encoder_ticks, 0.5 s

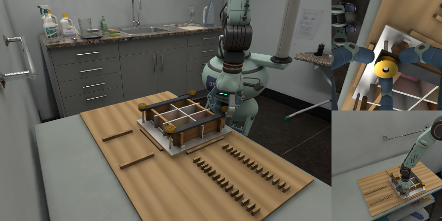R joints -28 29 123 -9 22 56, 345 192 88, 1 0 -100, 94 -33 1, 37, tips 0 -26 133, 23 13 133, -23 13 133. Torso joints 291. Base. Camera 975 500 446, -64 -61 -46, -69 73 -1
1730,2375,3445,1941,2304,2681,37,0,-26,133,23,13,133,-23,13,133,291,0,0,2048

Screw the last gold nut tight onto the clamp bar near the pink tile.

1729,2373,3450,1939,2300,2004,38,0,-27,132,24,14,132,-23,14,133,291,0,0,2048
